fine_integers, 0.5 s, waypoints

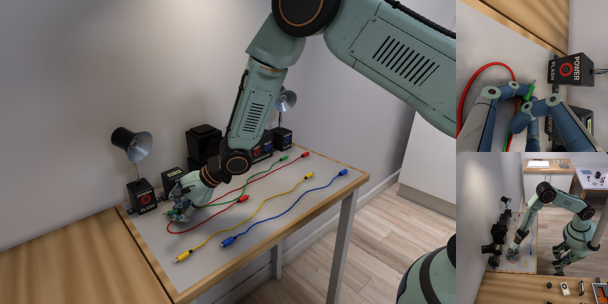R 559 275 17, 51 52 -69, 86 -35 37, 20, tips 0 -14 141, -18 -10 95, -16 12 146. Base. Camera -32 488 494, 73 -51 -46, -60 -80 -6
55909,27525,1726,-21939,-17248,-11918,2029,0,-1419,14073,-1773,-994,9468,-1584,1208,14569,0,0,0

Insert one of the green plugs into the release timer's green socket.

55851,27585,1308,-21933,-17207,-11833,0,0,-1309,13655,-1764,-987,9468,-293,-544,13940,-1,1,1
